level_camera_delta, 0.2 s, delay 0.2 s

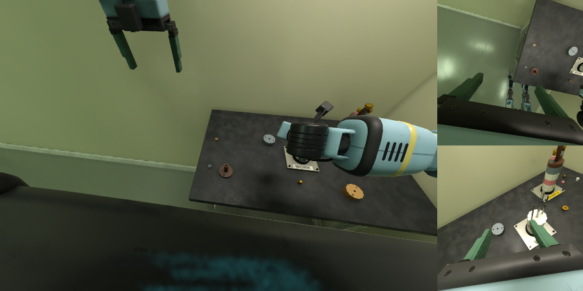R 267 369 346, 38 62 68, 87 0 -49, 80. L -158 160 382, 0 100 0, 99 0 -13, 110. Base. Camera 555, 0 79 62, 100 0 0

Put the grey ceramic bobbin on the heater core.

R479551569500550499500 L500500500 B500500500
